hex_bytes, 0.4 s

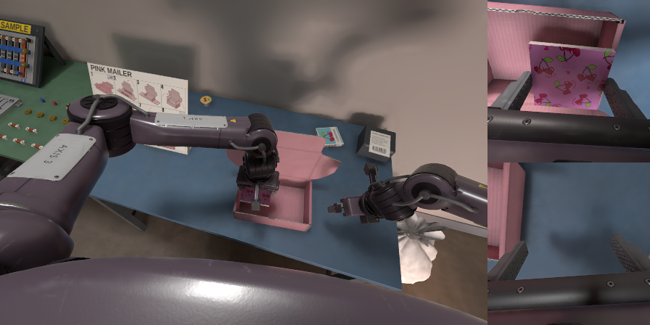R 322 627 235, 5 96 28, 100 -7 6, 110. L 41 632 302, 3 99 14, -98 0 19, 93. Base. Head 7 57. Camera 1542, 0 84 54, 100 0 0

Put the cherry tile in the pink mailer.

7FD80480080080080000F7D9521A7480B8037DB330800800800800800
